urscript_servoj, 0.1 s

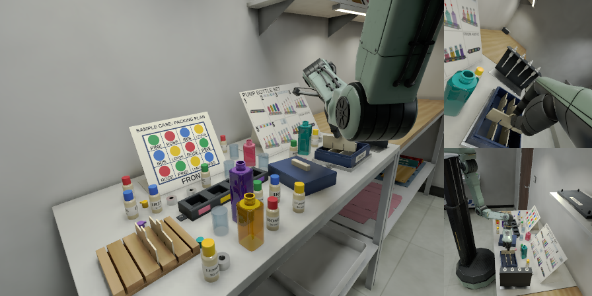R joints 23 9 96 -36 -79 50, 525 -313 118, -3 -12 -99, 25 -96 11, 0, tips 20 47 148, 22 64 150, 8 54 75, -13 51 67. Torso joints 786. Base. Camera -136 324 378, 91 -26 -33, -30 -95 -7
servoj([0.4025, 0.1484, 1.6778, -0.6232, -1.3824, 0.8796])
rq_move(255)
set_thumb([0.020, 0.047, 0.148])
set_index([0.022, 0.064, 0.150])
set_middle([0.008, 0.054, 0.075])
set_ring([-0.013, 0.051, 0.067])
set_torso([0.786])
set_base([0.000, 0.000, 0.0000])

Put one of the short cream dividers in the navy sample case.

servoj([0.3965, 0.1536, 1.6682, -0.6260, -1.3817, 0.8872])
set_thumb([0.022, 0.056, 0.145])
set_index([0.023, 0.054, 0.147])
set_ring([-0.013, 0.052, 0.067])
set_base([0.000, 0.000, -0.0002])
